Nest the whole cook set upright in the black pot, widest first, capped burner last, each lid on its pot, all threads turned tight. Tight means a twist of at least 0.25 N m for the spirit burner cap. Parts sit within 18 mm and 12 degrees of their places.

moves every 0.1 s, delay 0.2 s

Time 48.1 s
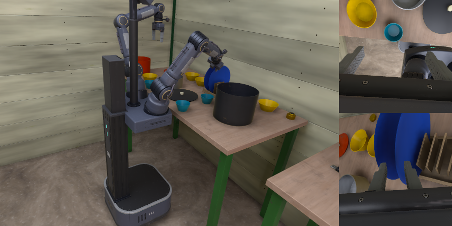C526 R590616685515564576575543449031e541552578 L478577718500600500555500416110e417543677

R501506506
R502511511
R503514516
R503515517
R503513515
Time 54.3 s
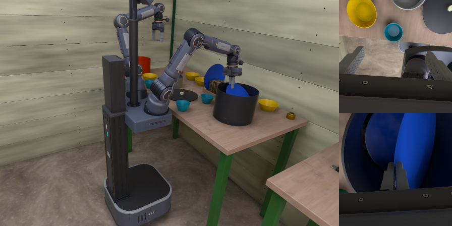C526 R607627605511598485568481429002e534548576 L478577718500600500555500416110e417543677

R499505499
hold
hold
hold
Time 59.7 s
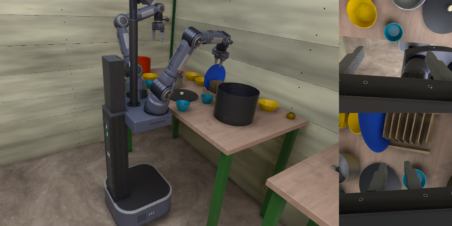C526 R590603666509584554572532438030e532547577 L478577718500600500555500416110e417543677

R488522550515500496500
R491529535511500497500
R495527518506500498500
R498520506
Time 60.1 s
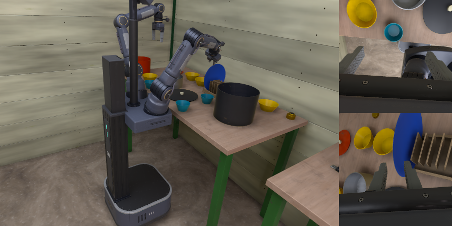C526 R584607691514568572574541447030e535550584 L478577719500600500555500416110e417543677

R499511500
hold
hold
hold
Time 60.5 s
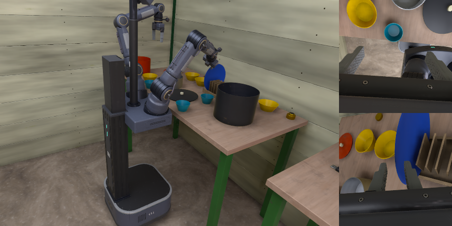C526 R583616696515564575575542449030e539552587 L478577718500600500555500416110e416543677

hold
hold
R500500499
hold
R500499499
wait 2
R500502502
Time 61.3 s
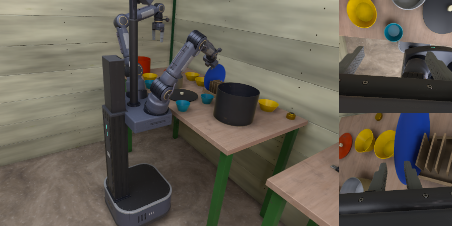C526 R583616696515564575575542449030e539552587 L478577718500600500555500416110e417543677

R501505506
R501510511
R502514515
R502515517
R502512515
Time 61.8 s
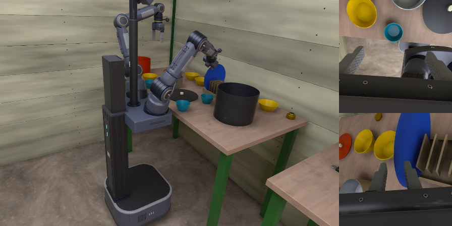C526 R584619699515564575575542449030e540554590 L478577718500600500555500416110e417543677

R501508509
R500504505
hold
hold
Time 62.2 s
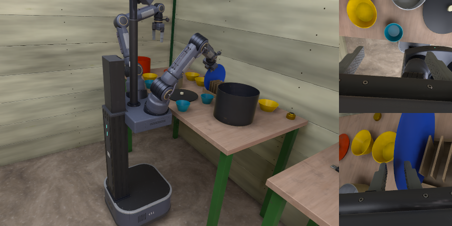C526 R585624705515564575575542449030e543557596 L478577719500600500555500416110e416543677

hold
R500500499501500500470
hold
hold
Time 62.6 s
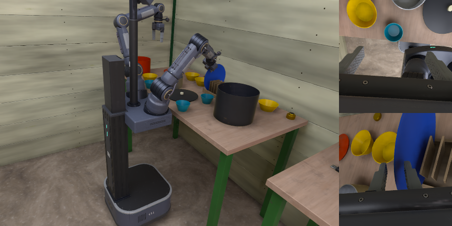C526 R585625706515564575575542449030e543557596 L478577718500600500555500416110e416543677

hold
R499499498
hold
hold
R499499499
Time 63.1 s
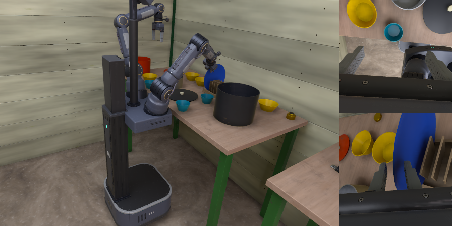C526 R585625706515564576575543449028e544558596 L478577718500600500555500416110e416543677

hold
hold
R498498500
R499495500
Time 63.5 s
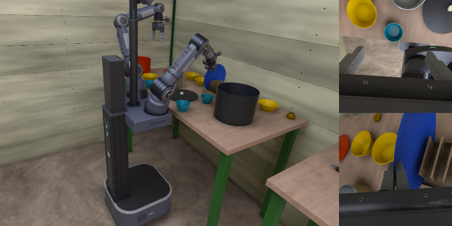C526 R585625705516563576575542449003e544557596 L478577718500600500555500416110e417543677

R499486500
R499473500
R499462499501501500500
R499454500
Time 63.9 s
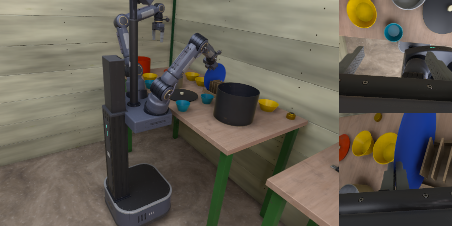C526 R585622705515564575575542449002e543557596 L478577718500600500555500416110e417543677

R500450499
R501445497501501500500
R502448489498500500500
R505452477494500500500
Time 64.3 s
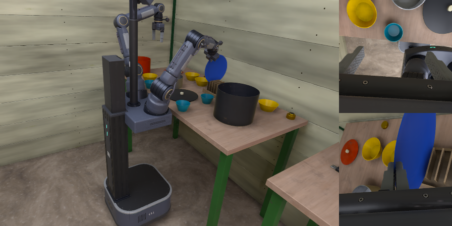C526 R585603705515564575575542449002e537553595 L478577718500600500555500416110e416543677

R507458464490501500500
R510465451487502500500
R512474442484502501500
R514481436482501501500
